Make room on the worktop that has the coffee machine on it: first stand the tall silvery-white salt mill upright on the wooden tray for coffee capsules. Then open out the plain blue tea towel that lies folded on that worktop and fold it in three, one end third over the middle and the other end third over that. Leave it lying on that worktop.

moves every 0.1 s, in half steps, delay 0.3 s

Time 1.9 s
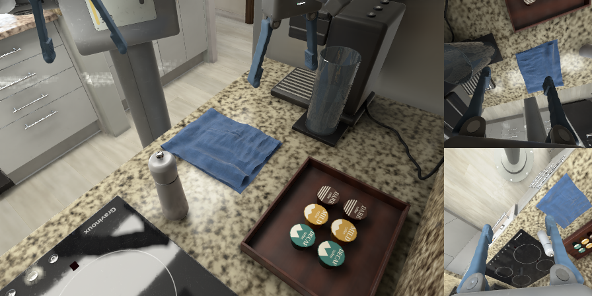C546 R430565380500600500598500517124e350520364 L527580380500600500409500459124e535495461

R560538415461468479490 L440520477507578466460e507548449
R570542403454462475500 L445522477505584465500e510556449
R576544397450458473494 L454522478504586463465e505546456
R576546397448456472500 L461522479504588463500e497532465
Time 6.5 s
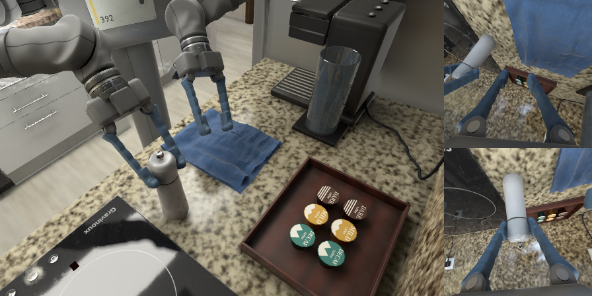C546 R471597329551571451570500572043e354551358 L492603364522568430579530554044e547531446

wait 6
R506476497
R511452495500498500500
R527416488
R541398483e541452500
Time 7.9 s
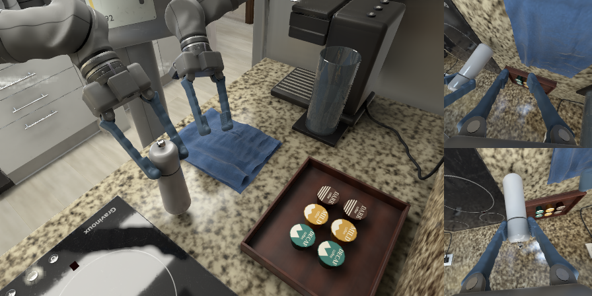C546 R475585327551571451569500572042e360543358 L492603364522568430579530554044e547531446

R630494442
R632502441499498499500
R627512442
R616520448499498499500
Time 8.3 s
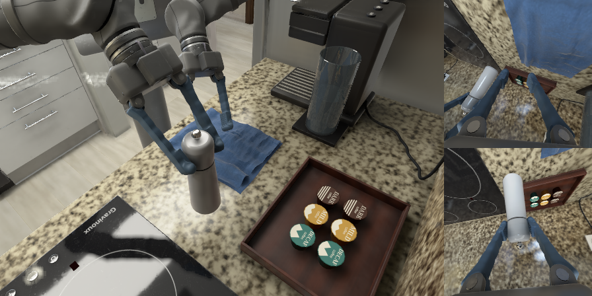C546 R491578319551571452568500573042e375541359 L492603364522568430579530554044e547531446

R582534464
R546544481
R517536492
R503522497
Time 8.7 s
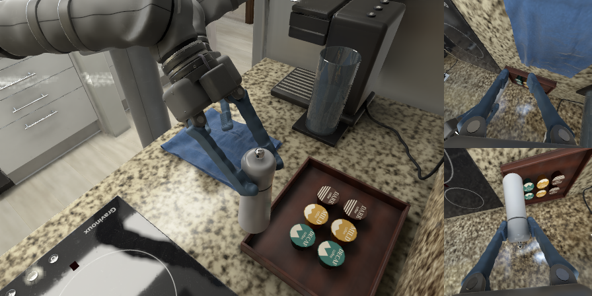C546 R512579310552571453567500574042e399543365 L492603364522568430579530554044e547531446

hold
hold
hold
R500512500
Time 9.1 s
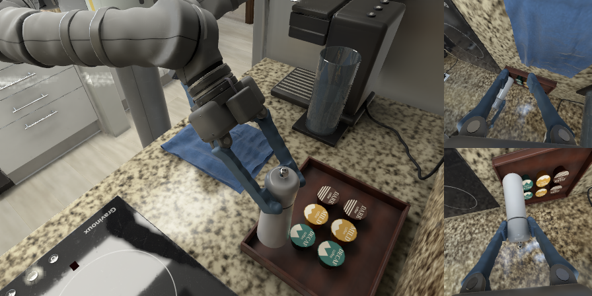C546 R518585307553571453567500574042e406547368 L492603364522568430579530554044e547531446

R500526500
R500538500
R500542500
R500538500
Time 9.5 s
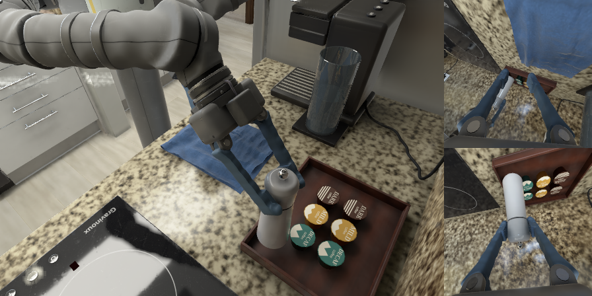C546 R518587308553571453567500574042e406548368 L492603364522568430579530554044e547531446

R500532500
R500524500
R499520501
Re499498499
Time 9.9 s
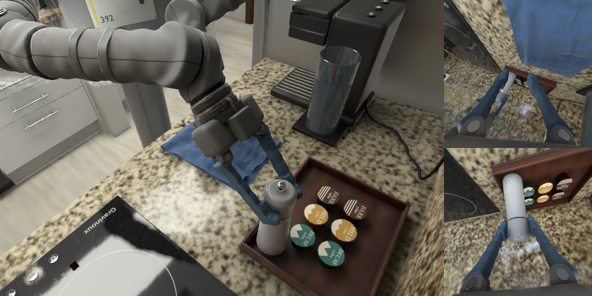C546 R518593307553571453567500574042e406551367 L492604364522568430579530554044e547531446

hold
hold
hold
hold
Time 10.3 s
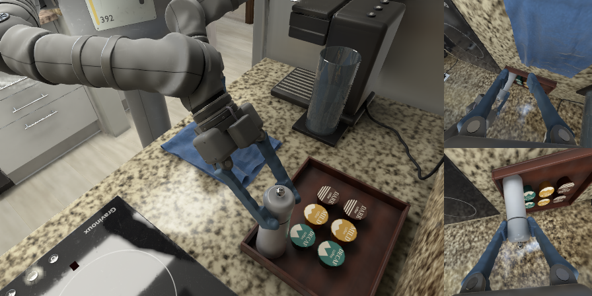C546 R518596308553571453567500574042e406552367 L492603364522568430579530554044e547531446

Le496486498
Le486464497
Le476444495
Le470434495
hold
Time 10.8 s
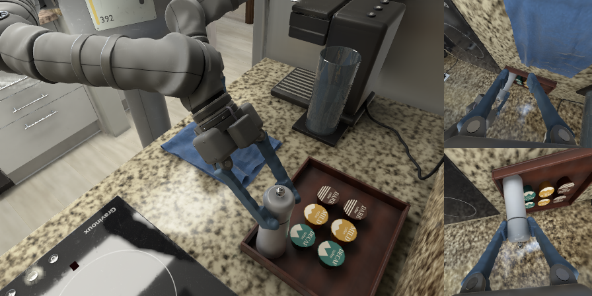C546 R518596308553571453567500574042e405551367 L492604364522568430579530554044e547531446

Le484468498
hold
hold
hold
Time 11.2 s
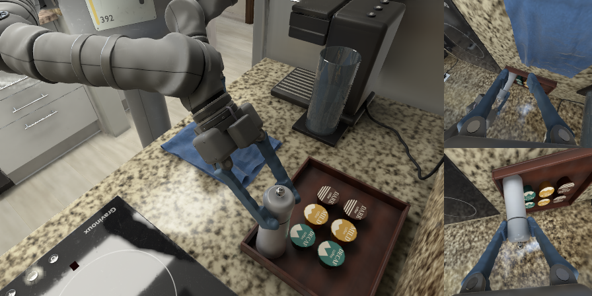C546 R518596308553571453567500574042e405551367 L492603364522568430579530554044e543521445

R500502500500500500537
hold
hold
hold
hold
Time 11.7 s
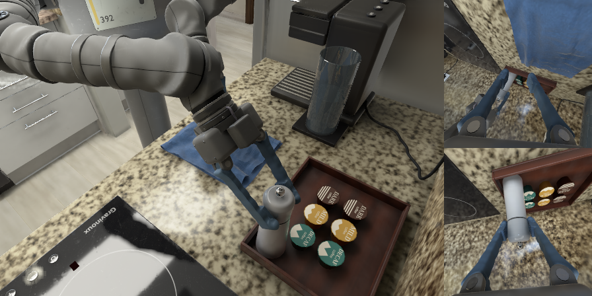C546 R518596308553571453567500574042e405551367 L492603364522568430579530554044e542520445

hold
R499498501
R488486508501498501500
R477470519
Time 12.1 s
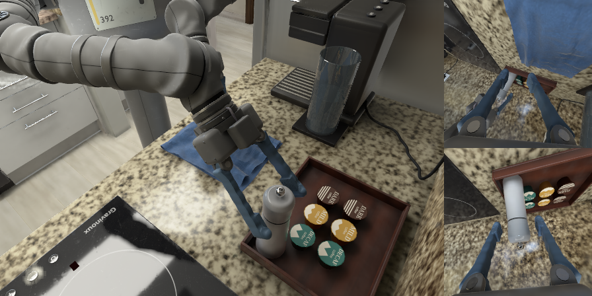C546 R518596308553571453567500574080e405552367 L492603364522568430579530554044e542520445

R458448534504496504500
R442438544504496507490 L500500500501500501500
R418454539505496509500 L504504493515496507500
R397482526507494507479 L507510485529490513500
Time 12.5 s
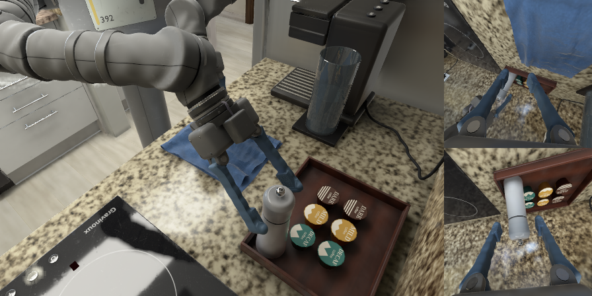C546 R515592310552571453566500575080e401549365 L492603364522568430579530554044e542520445

R382518510508494509500 L510514476546486520500
R376540497508494509471 L512516472555484525500
R379552491508494509500 L511516471559484527500
R380556487508494509490 L511516471560484528500
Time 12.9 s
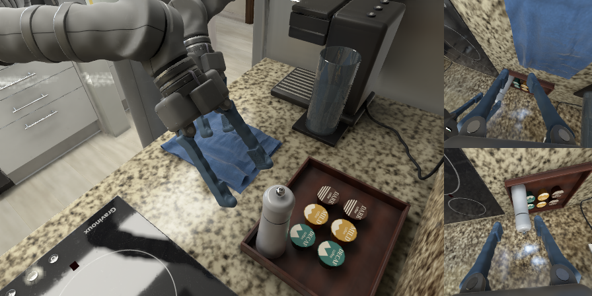C546 R503587315551574456565501576066e390543362 L493605363521575437576528559044e542519445

R384556489507494507500e398530492 L506518472561484530500
R391552490507496507496 L506522475560484528500
R411542491506496506500 L504532472549486525500
R432532493 L501546469536490518500
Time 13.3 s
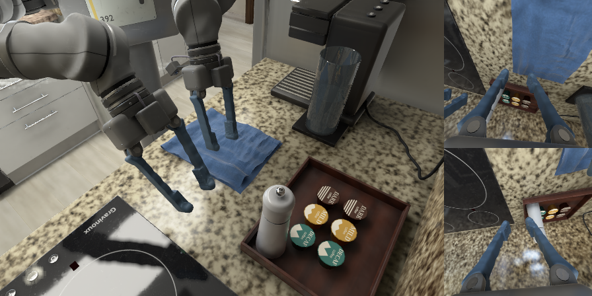C546 R480596313549578462562500579037e367546358 L495608357512595472565514575044e535518439

R460518496503498503500 L501554472521494510500
L499554476
L499538484
hold
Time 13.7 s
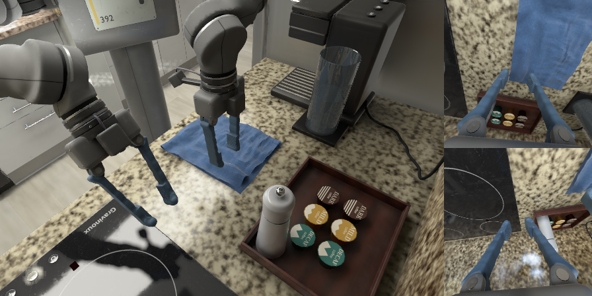C546 R469601312548580464560500580033e358549358 L496613353502600495559503581044e530525431

L500506497
hold
hold
L501516499
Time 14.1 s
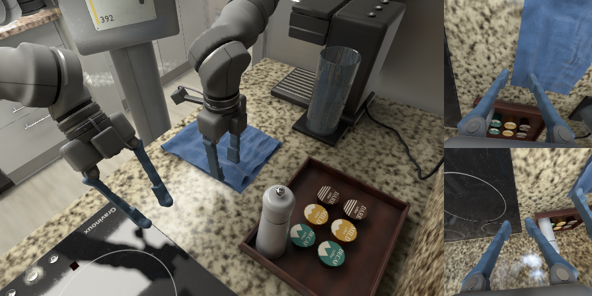C546 R467602312547581465560500580033e356549358 L496619351500600498559502581044e527531426

L501532499
L501542499
L501538499
L500532500e497514494
L500526500500500500492e499510496
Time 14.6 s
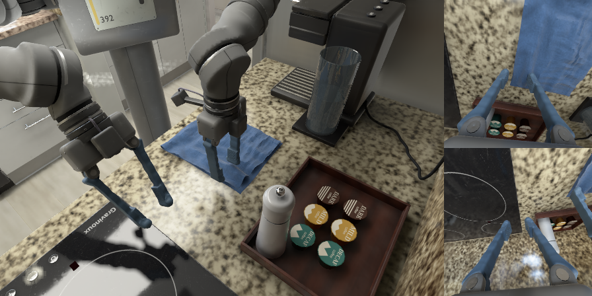C546 R467602312547581465560500580033e356549358 L496621350501600497559502581044e527532426

L501520501e500506500
L504512504500500500484e504504502
L507508507e507500504
L507508507499500501490
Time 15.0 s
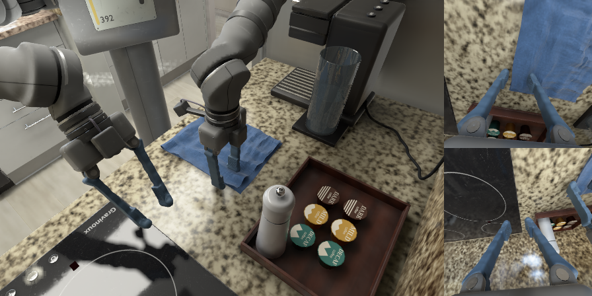C546 R467602312547581465560500580033e356549358 L496627350501600497559502581044e527536425

L505506509500500500492
L505506509500500500490
L505506509
L505506509500500500493
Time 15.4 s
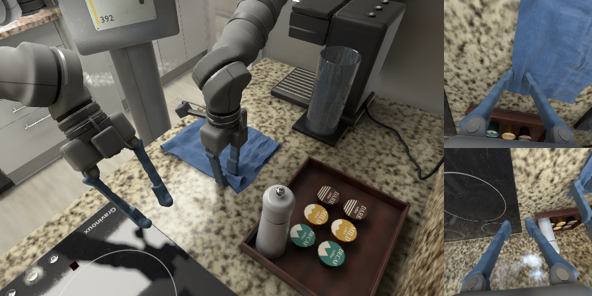C546 R467602312547581465560500580033e356549358 L497628351501600497559502581020e528535426

L507508510500500500493
L507506507
L506508506
hold
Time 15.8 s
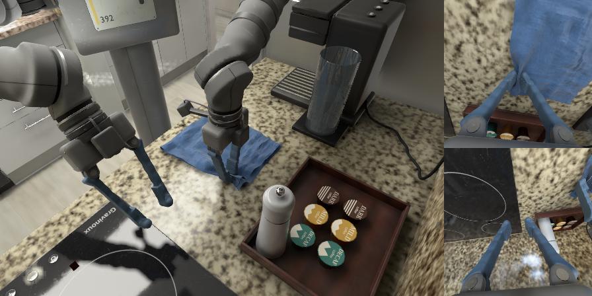C546 R467602312547581465560500580033e356549358 L497628352501600497559502581004e529535427

hold
L501504504
L501488504
L500470506
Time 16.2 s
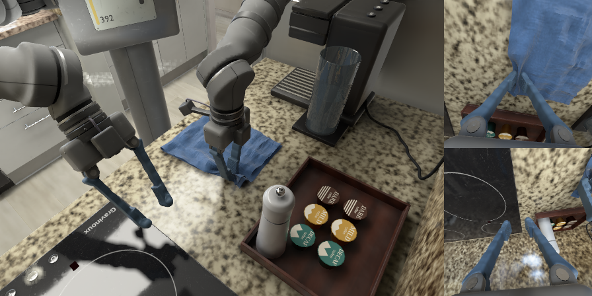C546 R467602312547581465560500580033e356549358 L498628353501600497559502581004e530535427

L497456506
L494452508
L494466508
L497482506501500501500
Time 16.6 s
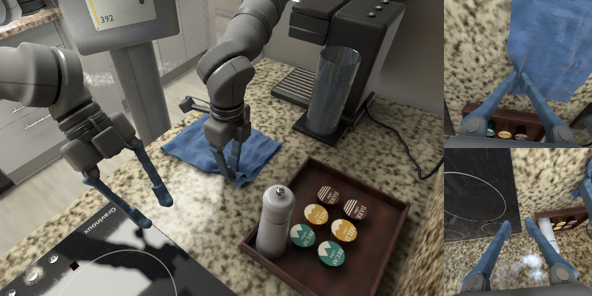C546 R467602312547581465560500580033e356549358 L498626354501600497559502581003e530534427

hold
hold
hold
L500484508499484501500
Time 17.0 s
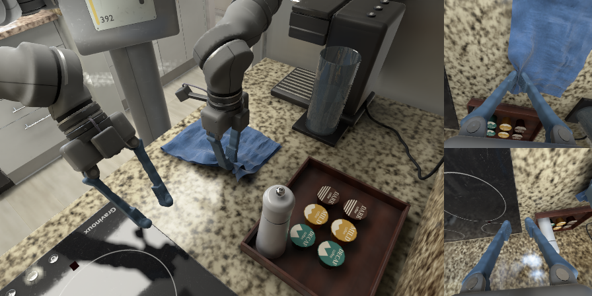C546 R467602312547581465560500580033e356549358 L497620355500600497559502581003e531531429

R503502503 L501468518496468504500e511462523
R517504515 L502454528496450507500e517446536
R535508533 L503450535494442508500
R559512557 L503452544496436510500
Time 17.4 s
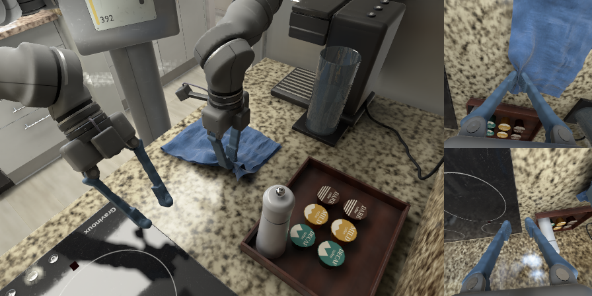C546 R467602312547581465560500580033e356549358 L497619355500600497555503583003e531531429

R579516577 L504456554494434511500e535452560
R592520591 L504460565494434511500e544462569
R599522596 L507466571494434508500e543464575
R601522600 L507470574494434508500e538460575
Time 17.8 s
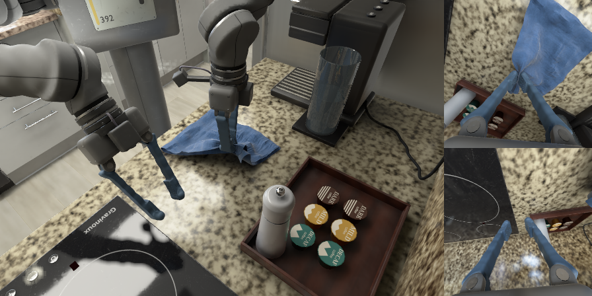C546 R473603318547581465560500580033e359549358 L498611361497600493525508596003e534522436

R602520599 L507472574496434510500e535466574
R601522600 L508474572494434511500e536476576
R602524599 L508474570496436510495e533480576
R597532596 L507476562496442510500e531488567
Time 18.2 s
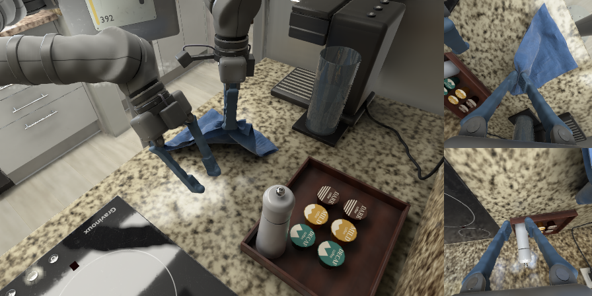C546 R491607336547581464560500580033e377550358 L499605374496599486483513598003e542513451

R586538584 L506480552497452508500e527496554
R559548559 L505488534498468504500e520502536
R533550532
R511540512
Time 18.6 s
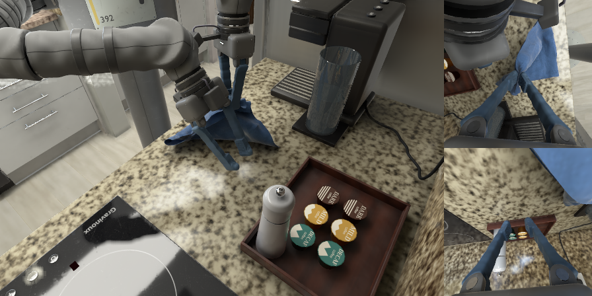C546 R506611350547581465560500580033e391551361 L500601384496598482453514587003e547511460

hold
hold
hold
hold
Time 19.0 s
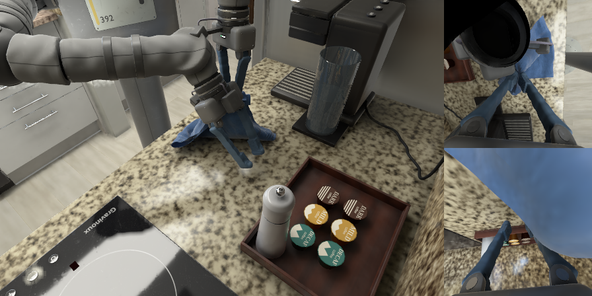C546 R512619355547581464561500580033e399555364 L500600387496598481445514582002e549511464

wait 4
R489490488
R477478473 L499500499500502500500
R456466451 L498506483501514499500
R438460435 L497514465502530496500
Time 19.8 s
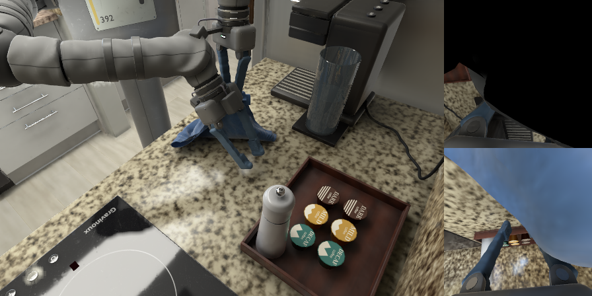C546 R512619355547581465560500580033e399556364 L500600387496598481445514582002e549511464

R421466423e414486474 L494524445504546493500
R410476417e406494476 L492530433506556492500
R406486416e403500479 L492534425506562492500
R405490414e403500485 L494536421506564492500
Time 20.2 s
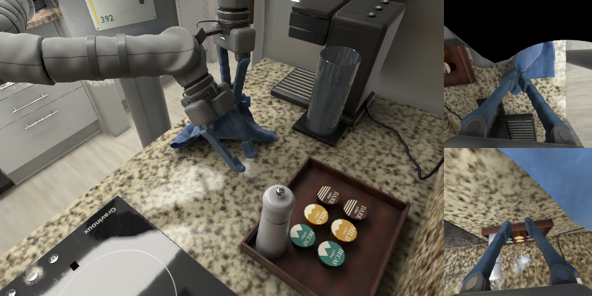C546 R504614348547581464560500580033e389552361 L500602384496598482453514587002e548514460

R407492417 L494538421506564492500
R413492423 L495540422504564490500
R428494436 L495542428504564490500
R446494452 L497542436504566490500
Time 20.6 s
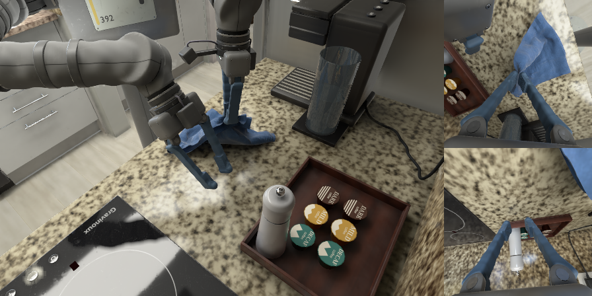C546 R491611335547581464560500580033e377552358 L499606373495599488482511598002e545519450

R468496472 L499544443504566490500
R483498485 L498546449504566490500e465550448
L501552455503560492500e464550454
L501554460504552493500
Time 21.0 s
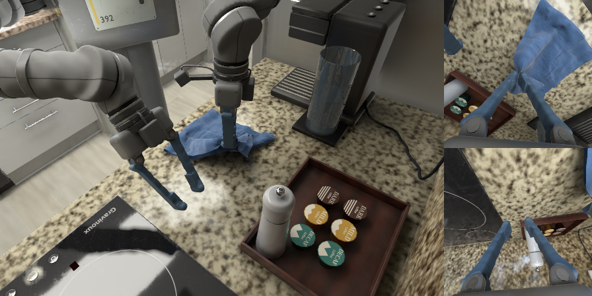C546 R478610324547581465560500580033e365552357 L498613361496600493519508598002e539529437

L502554473502534496500
L500548486500518497518
L500532494
L500514497499502499534
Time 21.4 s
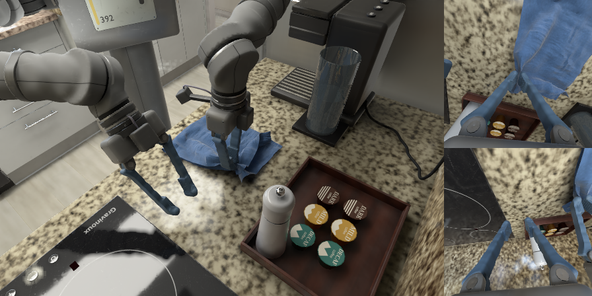C546 R476610322547581465560500580033e363552357 L498621353499600497552503586002e533537429

L499502496
L494498494500500500540
L492496488500500500531
L489498486
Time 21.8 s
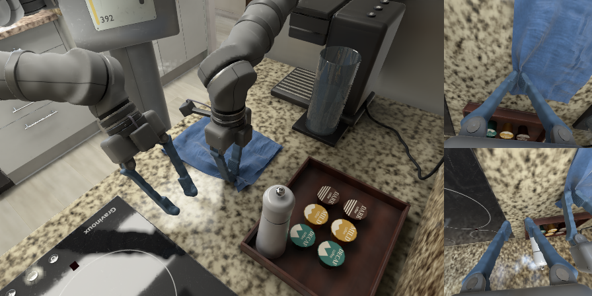C546 R476610322547581465560500580033e363552357 L498627351500600497558502581002e531542427

L488498484
L490500487
L495500491
hold
